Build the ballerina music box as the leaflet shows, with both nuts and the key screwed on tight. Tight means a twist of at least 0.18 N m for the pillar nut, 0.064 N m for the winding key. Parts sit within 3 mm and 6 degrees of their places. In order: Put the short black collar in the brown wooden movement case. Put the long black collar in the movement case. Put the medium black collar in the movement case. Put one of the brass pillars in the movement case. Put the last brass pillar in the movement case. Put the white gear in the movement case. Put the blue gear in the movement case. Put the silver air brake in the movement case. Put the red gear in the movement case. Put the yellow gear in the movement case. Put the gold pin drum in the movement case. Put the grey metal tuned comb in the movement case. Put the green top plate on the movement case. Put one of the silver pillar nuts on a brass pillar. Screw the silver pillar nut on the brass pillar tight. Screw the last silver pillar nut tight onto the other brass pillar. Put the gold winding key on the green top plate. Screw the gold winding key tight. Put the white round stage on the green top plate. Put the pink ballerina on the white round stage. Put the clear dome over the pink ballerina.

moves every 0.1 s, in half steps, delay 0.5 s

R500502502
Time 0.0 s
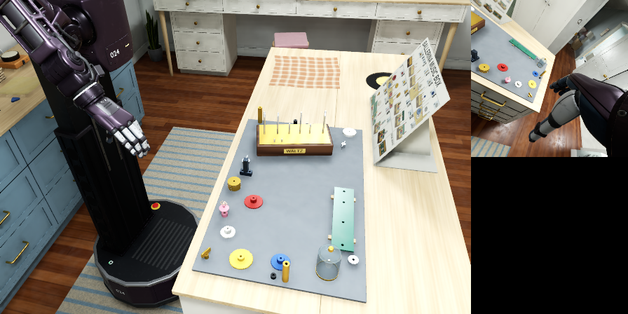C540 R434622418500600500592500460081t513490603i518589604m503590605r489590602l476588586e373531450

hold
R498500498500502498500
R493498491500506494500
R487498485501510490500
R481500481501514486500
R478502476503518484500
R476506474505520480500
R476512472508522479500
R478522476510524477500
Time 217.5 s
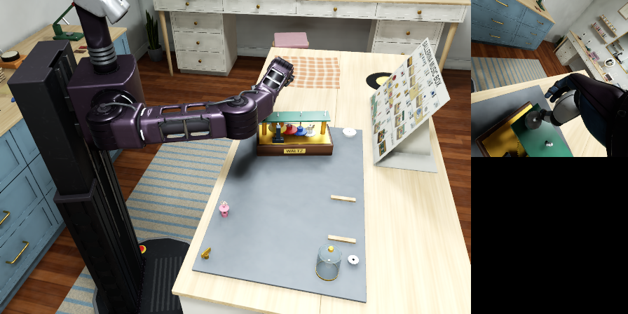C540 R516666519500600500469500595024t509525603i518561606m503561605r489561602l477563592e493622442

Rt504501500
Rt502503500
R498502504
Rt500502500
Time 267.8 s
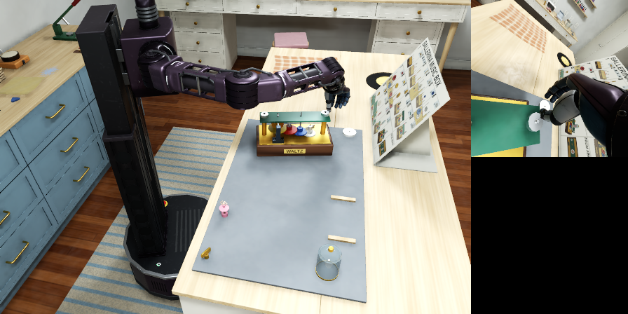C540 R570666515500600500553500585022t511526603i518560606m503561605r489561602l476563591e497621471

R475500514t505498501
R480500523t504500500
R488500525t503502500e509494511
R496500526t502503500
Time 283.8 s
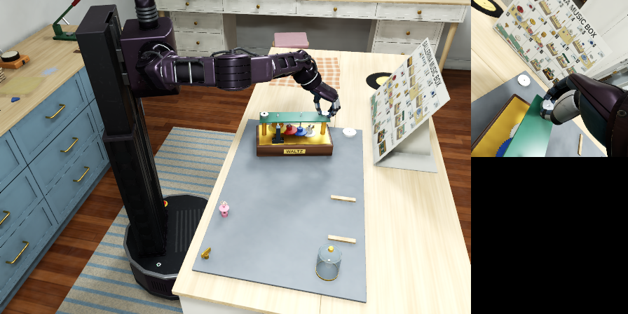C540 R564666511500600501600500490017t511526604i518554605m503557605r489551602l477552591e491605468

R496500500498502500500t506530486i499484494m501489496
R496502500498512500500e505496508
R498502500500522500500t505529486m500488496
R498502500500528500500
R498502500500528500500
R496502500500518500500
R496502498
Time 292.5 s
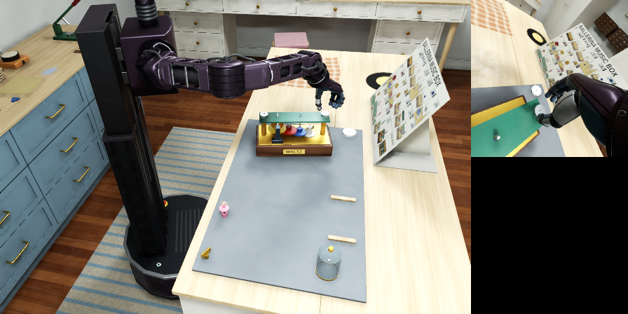C540 R564660511500600500588500547034t513516604i518562606m503562605r490562603l477564592e488607463

hold
hold
hold
Rt500511500i500493499m500489500r500494500l500490500
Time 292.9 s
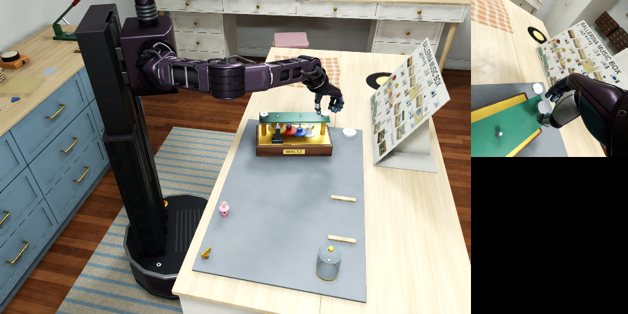C540 R564665510500600500588500547034t513516604i518562606m503562605r490562603l477564592e488608462

hold
Rt500504500i500494500m500494500r500494500l500496500
Rt500498500i500496500m500500499r500494500l500497500
Ri500495500
Rt501509498i500497499m500495499r500495499l500495500
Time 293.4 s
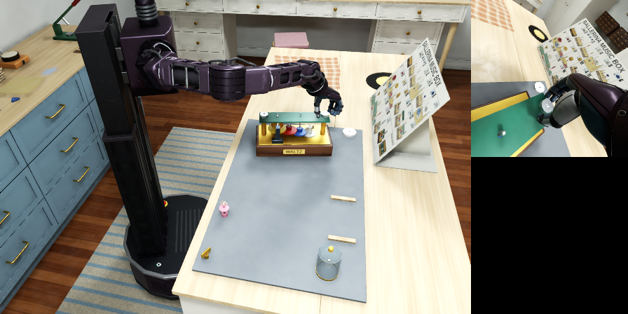C540 R564666510500600500588500547033t513517604i518562606m503562605r490562603l477564592e488609462

Rt501518495i499493497m500493498
R494500502i499492497
Rt501516495m501493497r500499500l500499500
Rm501492497
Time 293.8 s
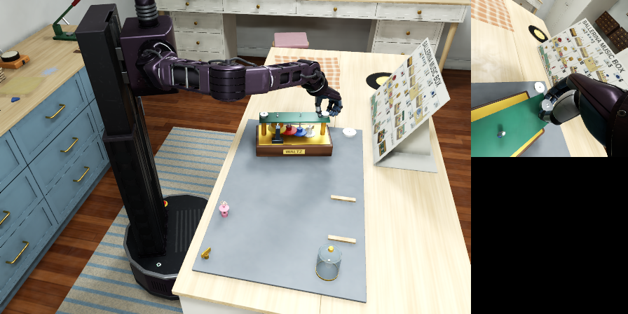C540 R564666510500600500588500547022t513522605i518555606m503556606r490553603l477555592e488609462

R496500502500506500500
R496500502500516500500
R496500504500526500500
R496500504500530500500
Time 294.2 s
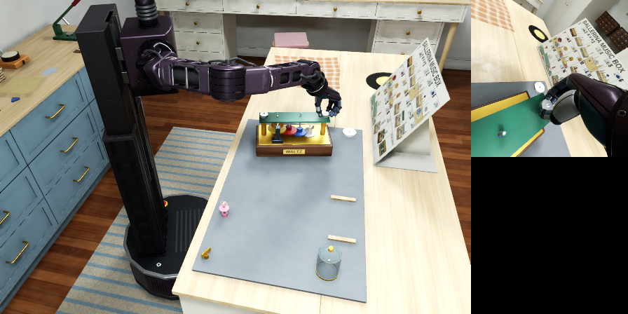C540 R564666510500600500588500547018t513525604i518555605m503555606r490550602l477551592e488609462

R496500502498524498500t502517494i500491497m500491497
R496502502500492500500t503518494
hold
Rt504518494m501490496
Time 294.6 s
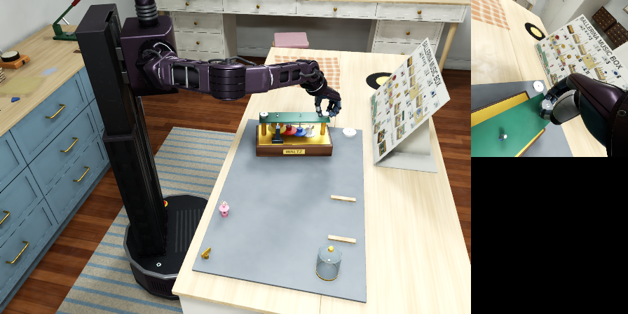C540 R564666510500600500592500538018t512525604i518554605m503555606r490549602l476551592e488608463

hold
hold
R496500502t504523491i499489497m500489496
R496498502498502500500t505529487i498486495m500487495
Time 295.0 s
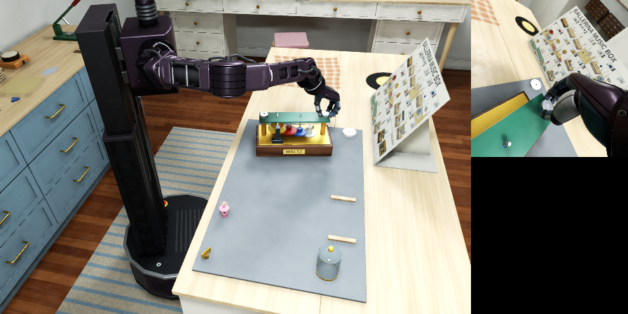C540 R564666510499600501593500536017t512525604i518554605m503555606r490549602l476551592e488608463

R496498502498512498500t505530487i498485495m500486495r500499500l500499500
R496500502500522498500i499484494m501486494
R496500500500528500500
R498500500500528500500
R498500500498520500500
hold
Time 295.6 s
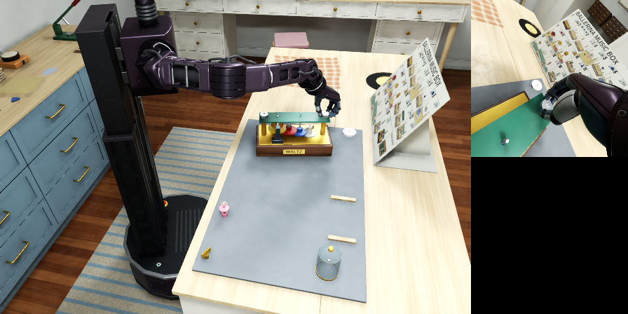C540 R564666510500600500593500536017t513525604i518554605m503555606r490549602l476551592e488607463

Rt507530486i497487495m500484493
hold
hold
R496500500500514500500t509530486i499486495m499484493
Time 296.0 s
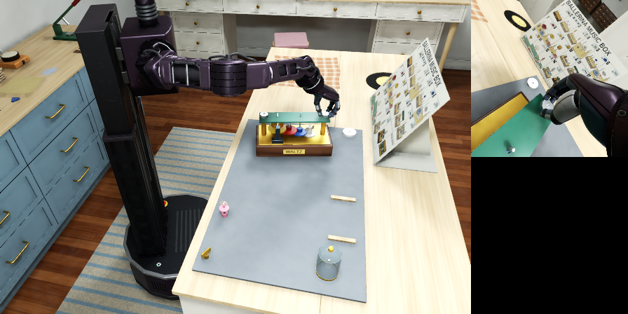C540 R564666510500600501598500519016t511525604i519552605m504556606r490548602l476550592e489606464

R496500498500524500500
R498500498500530500500
R498500498500530500500e511492517
R498500500498520500500
hold
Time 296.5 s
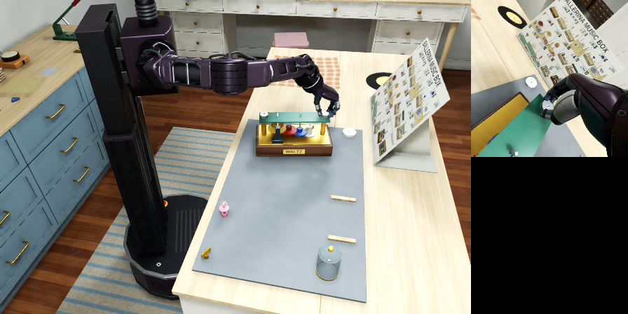C540 R564666510500600500599500516017t510525604i518553605m505556606r490548602l476550592e489606465

Rt511530486
hold
hold
R498500498500514500500t512530486
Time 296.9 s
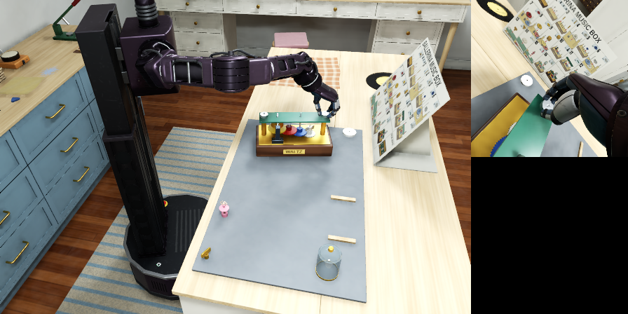C540 R564666510500600501600500498016t510526604i520552605m502556606r490548602l476550592e491604467

R498500498500526500500
R498500500500530500500
R498500500500528500500t513530486
R498500498498520500500
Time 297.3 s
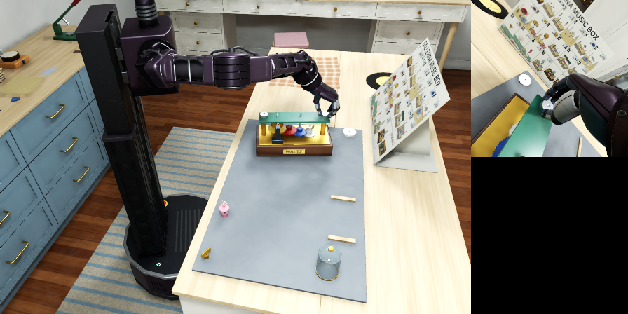C540 R564666510500600500600500496016t509526604i520552605m502556606r490548602l476550592e491604467

hold
Rt514530485
hold
hold
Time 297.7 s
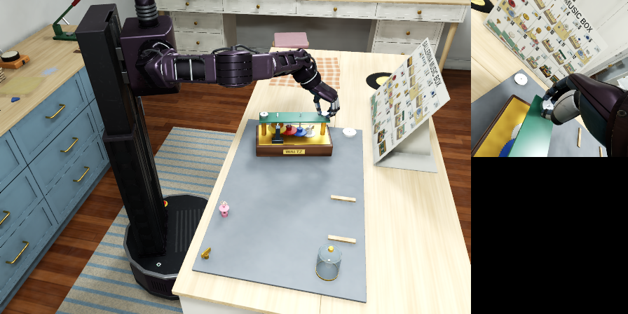C540 R564666510500600501598500479016t509526604i520552605m502556606r490548602l476550592e492604470

R496500502500500500500
Rt502522489i497487494m502482491
Rt493509496i498487495m502488496r500498500l500498500
hold
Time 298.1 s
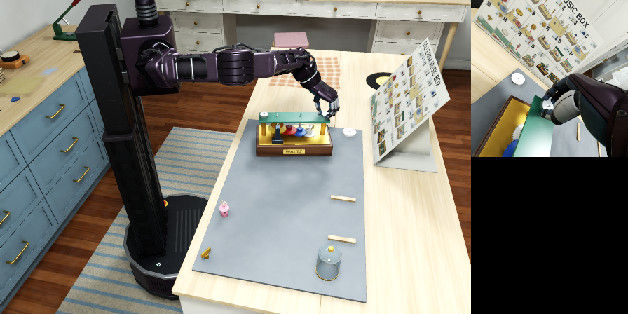C540 R564666510500600500597500476016t510526604i520552605m502556606r490548602l476550592e493604470

Rt494509496m501490497r500497500l500498500
Rt495509496i501484494m500488496l501498500
Rm500487495r500498500l501498500
R490502505t497509495i500482493m500488495r500498500l500498500
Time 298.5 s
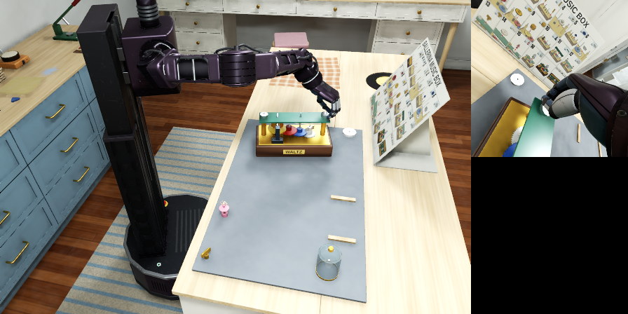C540 R565666510500600500597500476000t522546596i516550604m503551604r490548602l476549592e493603470

Rt496503498i498486494m501490495r499501501l499501500
Rt493487504i498497498m500500498r499508501l500506500
Rt492472507i499508500m500506498r500512500l500514500
Rt492469507i500511501m500507499r500515500
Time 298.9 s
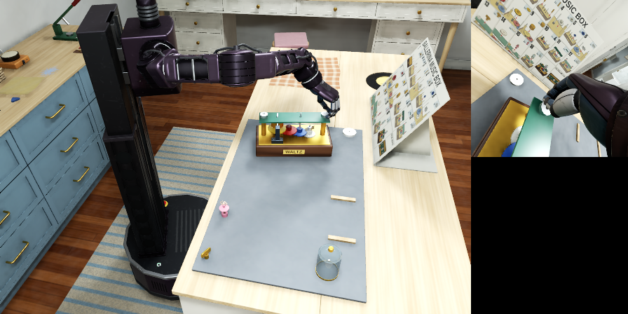C540 R565666510500600500597500476000t521548597i519552605m503552607r490545602l477547592e493603470

Rt493468506i500510501m501509499l500511500
Rt494472504i500504500r500507500
Rt498491502m500503500l500504500
Rt501502500m500499500
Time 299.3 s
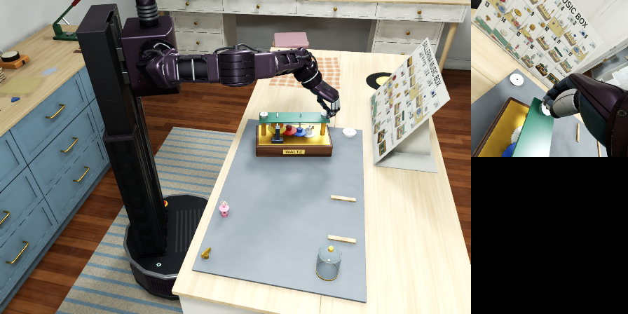C540 R565666510500600500597500476000t518542598i518553605m503555606r489551603l477553592e493603470

Rt502507500
hold
hold
hold
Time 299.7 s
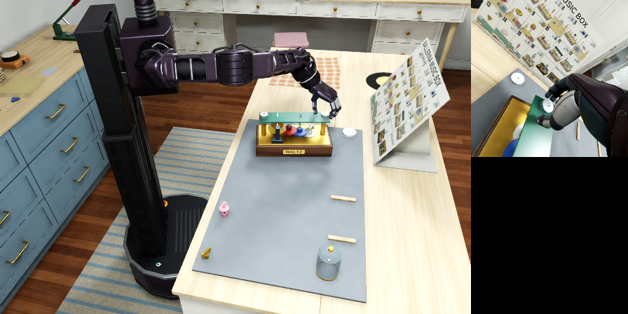C540 R564666510500600500597500476041t511509605i518562606m504564605r489562603l476563592e493604470

R496500502500502500500
R496498500
R496490502
R496480502
R496478504
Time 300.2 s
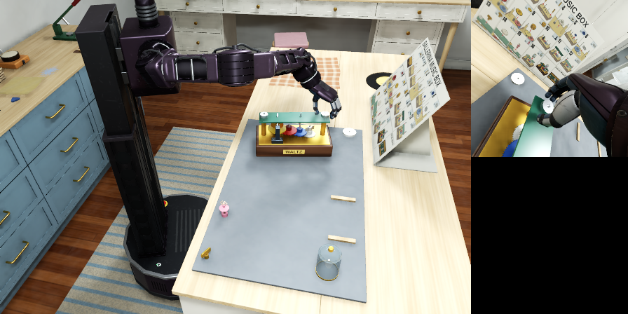C540 R564666510500600500597500476034t512516605i518562605m504562605r489563603l476564592e493604470

R496482502
R498490502
hold
hold
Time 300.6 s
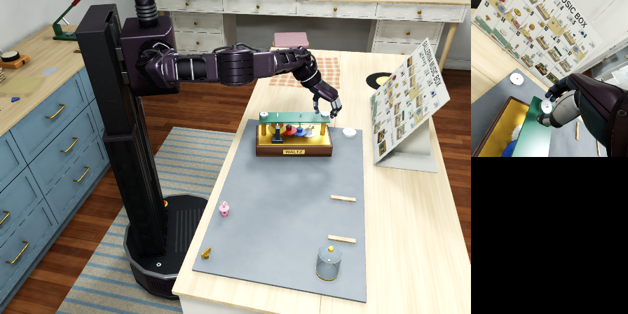C540 R564664510500600500597500475034t513516605i518562605m504562605r489563603l476564592e492603470

hold
Ri500501500
Rt500494501i500508501m500504501r500495498l501499499
Rt500484501i501515501m500513502r501483489l503487496
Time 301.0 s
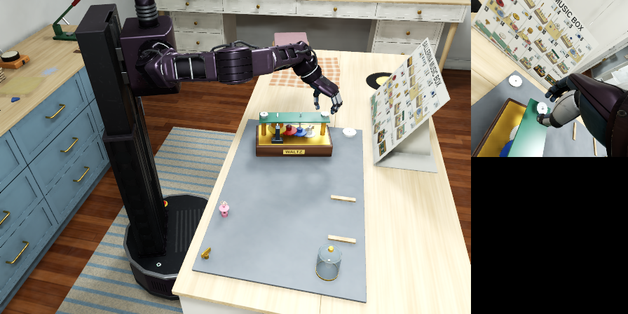C540 R564661510500600500597500475034t513516605i518562605m504562605r489563603l476564592e492602470

Rt500478499i502522499m501522501r502474473l505474485
Rt500480498i502519498m502522499r502478462l505471467
Rr502489469l502483466
Rr501497484l500496477
Rl500501490
Rr500501496
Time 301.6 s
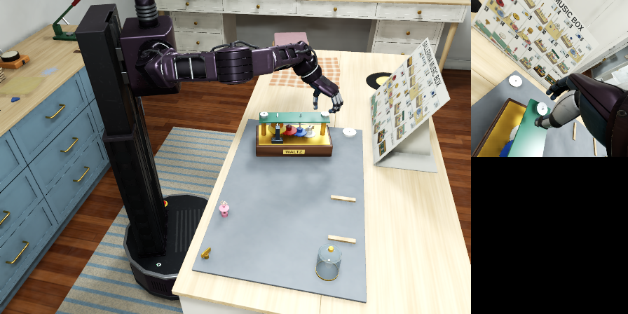C540 R564661510500600500597500475063t512502606i519578606m504575607r490544589l480549587e492602470

hold
R492500499500502500500t500511501i500491501m500493500
R481500485500504500500t500516501i500486501m500488500
R468502468500506500500t500514501i500487501m500488500
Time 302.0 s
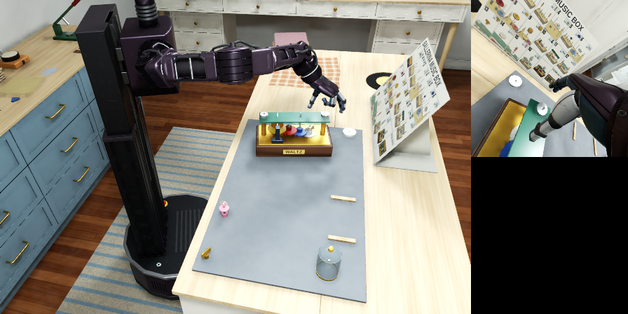C540 R564661510500600500597500475081t512490603i520589604m505589605r492533559l482532552e492602470

R450508444500508500500t500511500i500489500m500488500
R437512429500510500500t500513500i500489500m500488500e445512436
R430516419500512500500t500513500i500490500m500488500e433516431
R428518418498512500500t500510500i500489500m500488500
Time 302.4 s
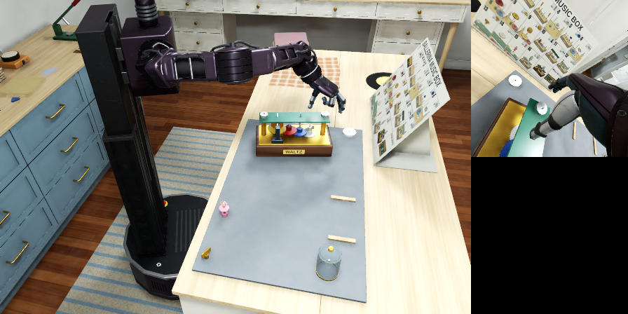C540 R563661509500600500597500474070t513499605i520580606m505582605r492534556l482533551e491602469

R426518416498512500500t500503499i500497499m500498499l500500499
R428518418500512502500t501515496i499492498m500493498r500500498l500500498
R428520418500514502500t501504499i500496499m500497499r500500499l500500499
R428520416500514502500t501513496i499491498m500491498r500500498l500501499
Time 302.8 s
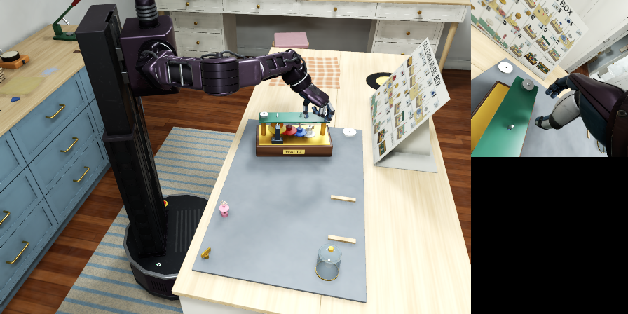C540 R551663494500600501595500467039t512515605i520566606m505567605r492534556l482533551e480604456

R426522416500512502500t500499501i500501501m500499501r500500501l500500501
R426520414500512500500t501510498i499496500m500495499r500500499l500500499
R428520416498514500500t499491503i501504502m500503502r500500501l500500501e403560481
R428520416498514502500i501503501e408546491
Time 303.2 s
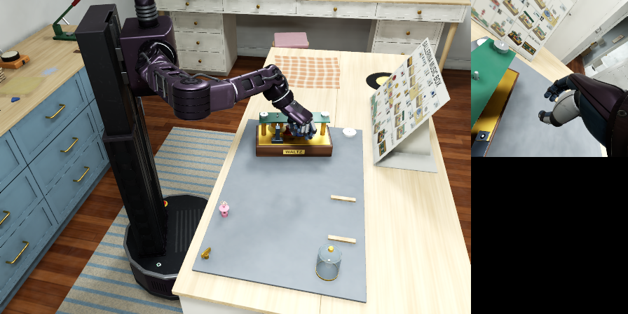C540 R537667477500600500591500459019t513526603i520557604m505559604r492534555l482533549e462613443

R428520416498512502500e408526497
R428520414500512500500m500501500e411514503
R428518416500514500500e419508508
R428518416498514500500
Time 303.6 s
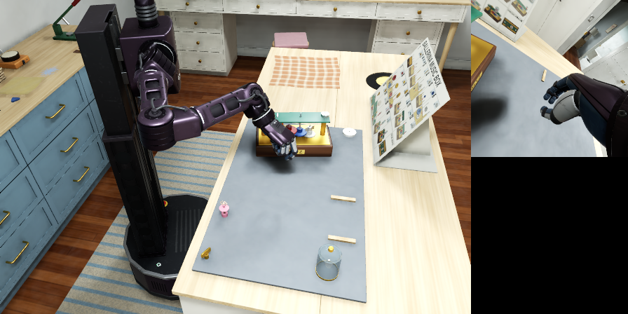C540 R522671459501600501587500451012t514531602i519555605m505555604r492534554l482533549e440628437

R430518417498512500500
R430518419500512500500
R428520416500514500500e453510517
R428522416500514500500e459512517
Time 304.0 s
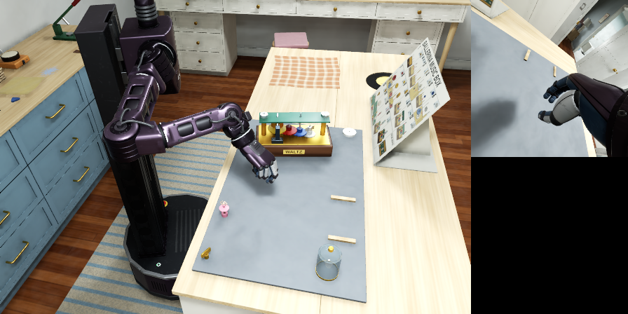C540 R507675440500600501582500443025t512521605i520558606m505558605r492534555l482533550e420633438

R430522419498512500500e465508515
R432522421498512500500e479504510
R433522425498512500500e483504509
R443520434500510500500e494502504
